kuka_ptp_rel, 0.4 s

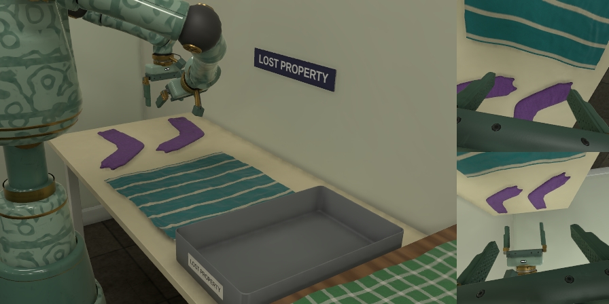R joints 70 31 -107 88 -49 22 -90, 439 5 298, 8 83 -56, -99 1 -13, 110. L joints 64 31 -88 74 96 -86 -17, 493 200 237, 1 0 -100, -100 -3 -1, 110. Torso joints 543. Base. Camera -235 -1272 704, 52 77 -37, 83 -55 1

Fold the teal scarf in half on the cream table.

R: PTP_REL {A1 -0.43, A2 1.31, A3 1.95, A4 -2.03, A5 39.39, A6 -20.62, A7 7.25}
